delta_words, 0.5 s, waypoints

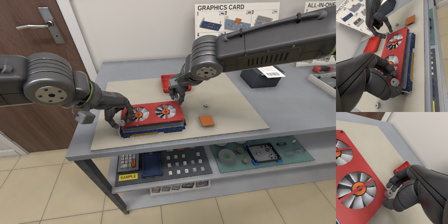R 31 319 384, 1 100 -3, -43 3 90, 22, tips 12 22 105, 20 56 105, 6 56 106, -8 34 55, -18 33 50. L -133 319 280, -2 100 -2, -67 -3 -74, 22, tips 13 -22 104, 20 -56 106, 5 -57 105, -9 -34 56, -18 -33 50. Base. Camera 386, 0 71 71, 100 0 0

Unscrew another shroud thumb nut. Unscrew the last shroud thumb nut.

R left 1 down 1 away 3 tipaway 2 cw 71 tipright 1 close 11t500505500i499495500m500494500l500500500 L left 2 down 1 away 3 cw 71 tipright 2 close 9t500496500i500506500m500504500r500500500l500500500 B500500500
